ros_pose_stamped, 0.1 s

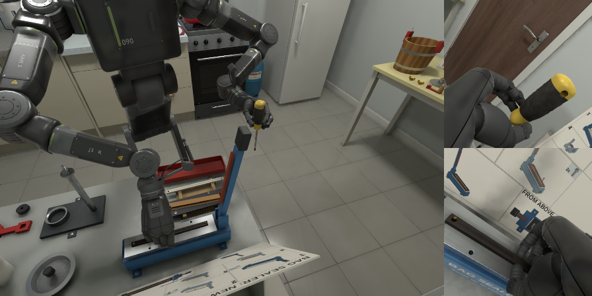R 549 -152 63, 0 0 -100, 97 -25 0, 2, tips 17 34 106, 18 59 108, 6 43 74, -10 40 66, -22 39 60. L 444 218 237, 81 -55 -20, -56 -83 0, 20, tips 16 -29 124, 24 -63 125, 6 -65 125, -10 -43 56, -22 -42 51. Base. Camera 877 -176 659, -63 38 -68, 52 85 -1
right_pose: {position: {x: 0.5489, y: -0.1525, z: 0.0629}, orientation: {x: 0.791, y: 0.612, z: 0.001, w: 0.001}}
right_gripper: {position: 0.0021}
right_thumb: {thumb_x: 0.0170, thumb_y: 0.0340, thumb_z: 0.1064}
right_index: {index_x: 0.0182, index_y: 0.0587, index_z: 0.1077}
right_middle: {middle_x: 0.0062, middle_y: 0.0434, middle_z: 0.0741}
right_ring: {ring_x: -0.0098, ring_y: 0.0399, ring_z: 0.0656}
right_little: {little_x: -0.0215, little_y: 0.0392, little_z: 0.0599}
left_pose: {position: {x: 0.4440, y: 0.2181, z: 0.2369}, orientation: {x: 0.742, y: -0.226, z: 0.603, w: 0.186}}
left_gripper: {position: 0.0202}
left_thumb: {thumb_x: 0.0156, thumb_y: -0.0287, thumb_z: 0.1244}
left_index: {index_x: 0.0237, index_y: -0.0630, index_z: 0.1249}
left_middle: {middle_x: 0.0062, middle_y: -0.0649, middle_z: 0.1248}
left_ring: {ring_x: -0.0100, ring_y: -0.0427, ring_z: 0.0560}
left_little: {little_x: -0.0219, little_y: -0.0420, little_z: 0.0506}
base: {forward: 0.0000, left: 0.0000, turn_left: 0.000}

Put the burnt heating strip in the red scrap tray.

right_pose: {position: {x: 0.5474, y: -0.1524, z: 0.0629}, orientation: {x: 0.790, y: 0.612, z: 0.000, w: 0.001}}
right_gripper: {position: 0.0005}
right_thumb: {thumb_x: 0.0170, thumb_y: 0.0340, thumb_z: 0.1054}
right_index: {index_x: 0.0182, index_y: 0.0567, index_z: 0.1067}
right_middle: {middle_x: 0.0059, middle_y: 0.0436, middle_z: 0.0745}
right_ring: {ring_x: -0.0099, ring_y: 0.0400, ring_z: 0.0659}
right_little: {little_x: -0.0209, little_y: 0.0390, little_z: 0.0597}
left_pose: {position: {x: 0.4440, y: 0.2181, z: 0.2371}, orientation: {x: 0.742, y: -0.226, z: 0.603, w: 0.186}}
left_gripper: {position: 0.0057}
left_thumb: {thumb_x: 0.0166, thumb_y: -0.0457, thumb_z: 0.1194}
left_index: {index_x: 0.0226, index_y: -0.0555, index_z: 0.1228}
left_middle: {middle_x: 0.0061, middle_y: -0.0578, middle_z: 0.1226}
left_ring: {ring_x: -0.0101, ring_y: -0.0429, ring_z: 0.0560}
left_little: {little_x: -0.0214, little_y: -0.0416, little_z: 0.0509}
